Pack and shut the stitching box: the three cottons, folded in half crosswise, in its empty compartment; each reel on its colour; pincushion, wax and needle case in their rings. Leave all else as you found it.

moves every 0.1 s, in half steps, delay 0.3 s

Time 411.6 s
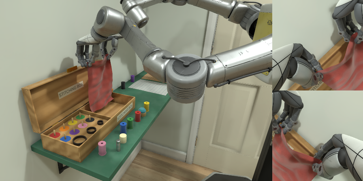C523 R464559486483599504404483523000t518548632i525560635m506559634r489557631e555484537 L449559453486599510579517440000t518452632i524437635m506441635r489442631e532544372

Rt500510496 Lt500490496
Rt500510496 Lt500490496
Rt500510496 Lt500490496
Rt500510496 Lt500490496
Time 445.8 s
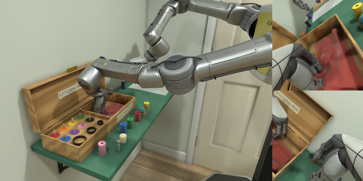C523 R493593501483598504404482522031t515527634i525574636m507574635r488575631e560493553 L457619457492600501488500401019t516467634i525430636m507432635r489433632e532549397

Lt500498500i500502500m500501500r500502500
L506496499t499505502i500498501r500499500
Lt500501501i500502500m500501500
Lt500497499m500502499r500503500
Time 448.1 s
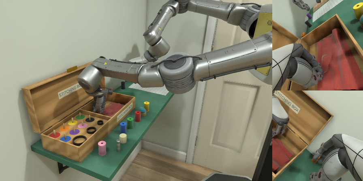C523 R493593501483598504404482522031t515527634i525574636m507574635r488575631e560493553 L457619458492600501488500401000t519450632i524440635m507443633r489444632e532548397

Lt500491497
Lt500491497
L505494496500498500500t500491496
L505492496502496501500t500491496r500501500
L504492495503496500500t500491496
L505490494503494500500t500491496
L505488494504490498500t500491496
L503486492504490498500t500491496
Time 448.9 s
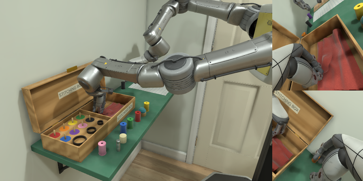C523 R493593501483598504404482522031t515527634i525574636m507574635r488575631e560493553 L457618457491600501490500400000t519450632i524440635m507443633r489445632e532549395

L500486493504488498500t500491496
L500488493504484498500t500491496
L502490491506482499500t500491496i499509497
L503492490506482499500t499507503i501499501m500498502r500502500
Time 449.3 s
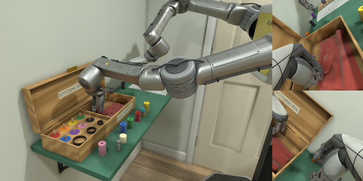C523 R493593501483598504404482522031t515527634i525574636m507574635r488575631e560493553 L456616456493600503497503400000t519450632i524440635m507443633r489445631e533550390

L502494494503488500500t499503503i500503501m500501502r500503500
Li500504500m500502501r500499500
L504498501t500498499i500503499m500501500
Lt501491497i499506498m500503499
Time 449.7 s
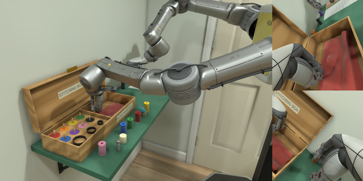C523 R493593501483598504404482522031t515527634i525574636m507574635r488575631e560493553 L456614455493600505509506401000t518453633i525440636m507442635r489446632e534553384

Lt501493497
Lt500496499i499504499m500502500
L503498500500498500500t500496499
L503498500501494498500
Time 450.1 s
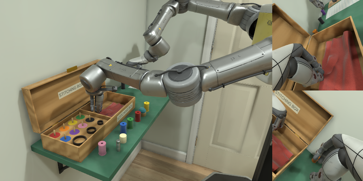C523 R493593501483598504404482522031t515527634i525574636m507574635r488575631e560493553 L456614455493600505510506401000t518453634i525443636m507445635r489445632e534553384

L502494497504488498500t500496499i500503499
L500492493504484498500
L502492491503484500500t500497499
L502494494503486500500
L502496497503490500500
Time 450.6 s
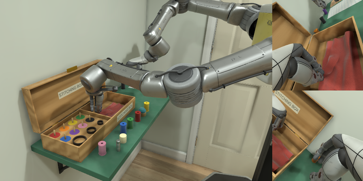C523 R493593501483598504404482522031t515527634i525574636m507574635r488575631e560493553 L456614455494600506516507402000t518454635i525443636m507445636r489445632e535554381

L502496497
hold
Lt500496499
hold
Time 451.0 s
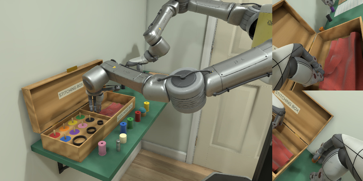C523 R493593501483598504404482522031t515527634i525574636m507574635r488575631e560493553 L455614454494600508525509404000t518454635i525443636m507445636r489445632e536555378

hold
Lt500497499
hold
L500498500
L499498502
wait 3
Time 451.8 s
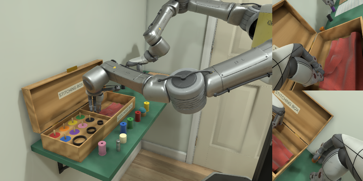C523 R493593501483598504404482522031t515527634i525574636m507574635r488575631e560493553 L455614453494600508525509404000t518454635i525443636m507445636r489445632e535555379

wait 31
Rr500499500 L503498500500498500500
R499498494 L504498498500496500500
R495498486500500497500t500502500i500498500m500499500r500498500 L507496498498494499500
R490500477499500494500t500505499i500496499 L509496494497490498500
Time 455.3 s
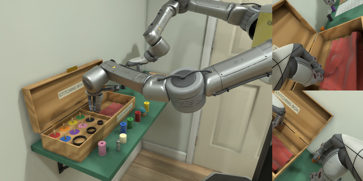C523 R493593501483598504404482522031t515527634i525574636m507574635r488575631e560493553 L455614454494600508525509404000t518454635i525443636m507445636r489445632e535555379

R486500472498500493500t500501500i500497500m500498500 L510496493497486498500
R483500467497500490500t500501500i500499500m500499500r500498500 L512494494498484496500t500499499i499501499m500499499r500499500
R480500460497500490500t500504499i500497499m500498499r500496500 L514494495498482496500t500500499m500499500
R479500459497500490500t500500501i500498500m500498500r500499500 L513494493497480498500t499504500i500497500m500495500r500495500
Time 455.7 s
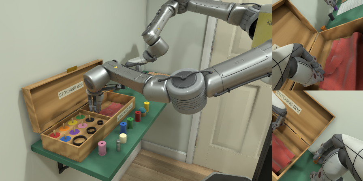C523 R491594498486599503404485523026t515530634i525571635m507573635r488573631e558494550 L456613453495600506531507405000t518454635i525443636m507445636r489445632e536556376

R480502460497500490500t500502500i500497500m500495500r500497500 L513494493495480496500t500502500i500499500m500498500r500497500
R480502460497500490500t500503500r500497500 L513494493495480496500t499505500i500496500m500495500r500495500
R479502461497500490500t500504499m500499499r500496500 L512494494495480496500t500502500i500498500m500498500r500498500
R480510467497500490500t500500501m500499500r500499500 L513496493495480496500t499504500i500496500m500497500r500497500
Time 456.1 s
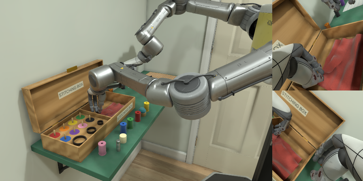C523 R486594490493600502403493523023t515531634i525569635m507571635r488571631e554496542 L458612451497600503544504410000t517457634i525442635m507442635r489442631e538557372

R482522474497500490500t500502500i500497500m500497500r500497500 L512494494497480498500t500502500i500498500
R485532481496500492500t500499500i500499500m500501500 L512496494497480498500t500502500i500498500m500498500r500498500
R487536485498500493500t500506498i500497499m500499499 L512496494495480496500t500502500m500498500r500498500
R491538488498500496500t500501500i500499500m500499500 L512496494495482496500i500499500
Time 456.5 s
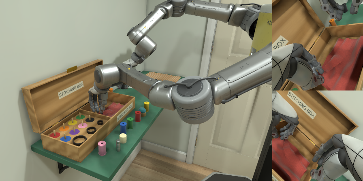C523 R482596482501600500403501523018t516533634i525567635m507568635r489567631e551500535 L460612450500600500557500418006t517461634i525438635m507438635r489438631e539559369

R495542494498500496500i500501500m500501500 L514498495496482495500i500499500
R500544497t500504499i500497499m499500500 L514508498496480495500e501506508
R503542500t501512496i499493498m500497499 L513518503495480496500e502508511
R502536501500500500500t501515495i499492498m500495499 L510520503497484498500e503512515
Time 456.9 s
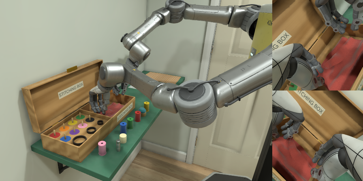C523 R479605479507600499403507523013t516536634i525565635m507566635r489565631e549508531 L462611448503600497568496427010t516463634i525437635m507436635r489436631e540561368

R503530502t500510496 L510516503497486498500
R504522501t498490503i501505502m500502501 L509512502498490499500
R503514500t498489504 L506508502498494499500
R502508501t499496502i500501501m500501501 L504506501
